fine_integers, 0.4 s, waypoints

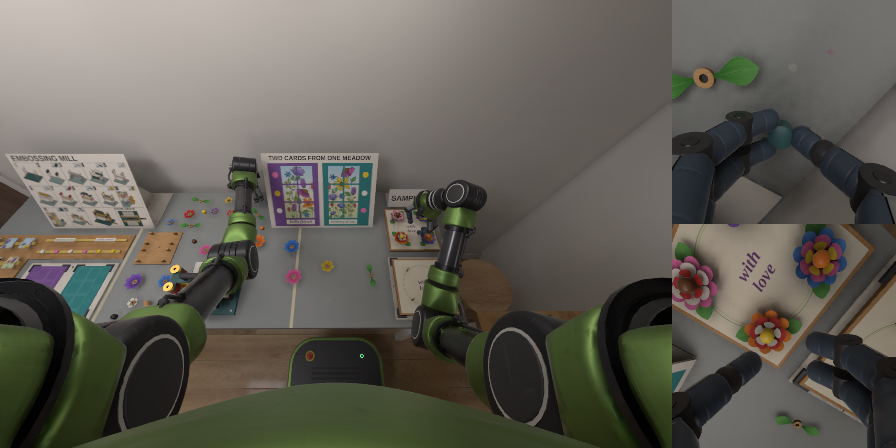R 526 -284 132, 0 0 -100, -76 -65 0, 31, tips 0 -25 145, 12 24 147, -12 23 146. L 733 345 39, 0 0 -100, 86 51 0, 8, tips 0 13 145, 12 -12 147, -12 -12 146. Base. Head 0 57. Camera 105 0 801, 54 0 -84, 0 -100 0
52608,-28371,13206,28495,-13208,36,3129,0,-2479,14508,1151,2371,14655,-1152,2349,14644,73296,34451,3901,-15621,-27253,-46,785,0,1304,14531,1152,-1180,14682,-1152,-1202,14594,0,0,0,-1,10002

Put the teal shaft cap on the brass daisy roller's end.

52564,-28380,13234,28497,-13209,59,3126,0,-2486,14504,1151,2427,14647,-1151,2418,14628,66800,33771,11871,-15642,-25398,-3309,0,0,628,14224,1152,-512,14468,-1151,-605,14395,-4,-12,-1,-4,10002
